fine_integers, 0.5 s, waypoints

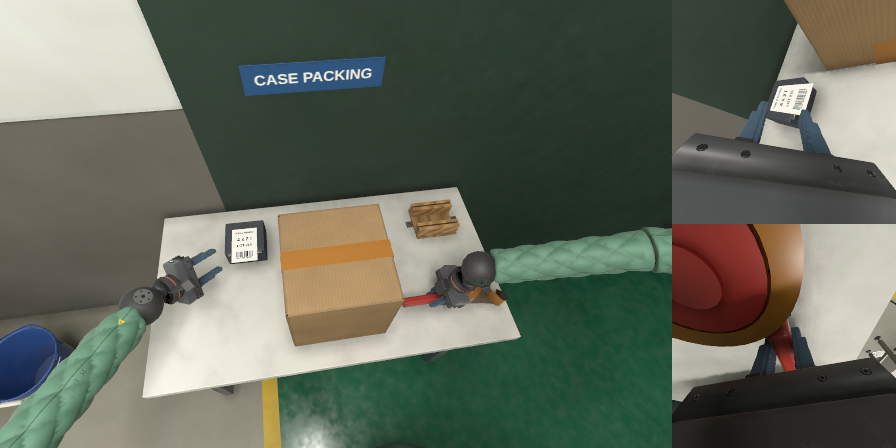R 615 -162 25, 2 34 -94, -100 7 0, 22. L 810 432 164, 60 -67 -43, -64 -8 -77, 43. Camera 344 235 1014, 51 -15 -85, -24 -97 3
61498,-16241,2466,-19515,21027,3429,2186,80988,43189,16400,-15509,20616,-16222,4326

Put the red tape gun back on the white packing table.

61458,-16274,2368,-19529,21060,3380,4541,81011,43078,10200,-12507,21234,-16242,3826
